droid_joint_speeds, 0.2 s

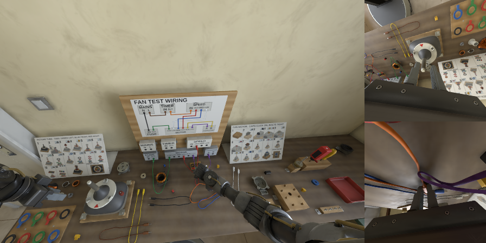R joints 19 11 -48 67 0 -101 140, 427 -257 16, -11 -56 -82, 98 -19 0, 11. L joints 110 89 -114 138 -76 -7 110, 326 449 352, 17 -10 -98, 47 88 -1, 28. Torso joints 921. Base. Camera 134 -6 864, 74 -6 -67, -7 -100 0

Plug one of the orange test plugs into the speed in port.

[-0.15, 0.24, -0.03, 0.67, -0.03, -0.06, -0.07, 1.00, 0.00, 0.00, 0.00, 0.02, -0.01, 0.00, 0.02, 0.75, 0.000, 0.000, 0.000, 0.00]
